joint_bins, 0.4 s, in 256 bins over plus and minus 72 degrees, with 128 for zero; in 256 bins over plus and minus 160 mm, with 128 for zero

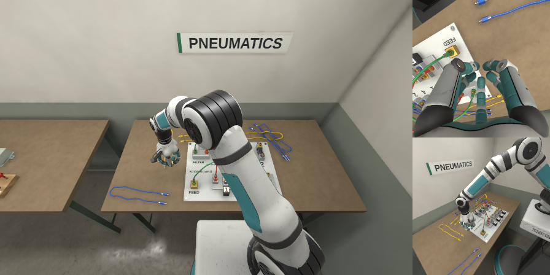R joints -40 44 90 4 52 25, 485 370 179, -13 -3 -99, 97 21 -13, 21, tips 0 -19 147, 18 -6 147, 11 15 146, -11 15 147, -18 -6 147. Torso joints 842. Base. Camera 19 190 933, 64 0 -77, 0 -100 0

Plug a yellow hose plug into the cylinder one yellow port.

135 155 89 126 140 122 53 128 126 128 130 127 128 129 130 128 127 130 128 126 127 128 128 128 128 128
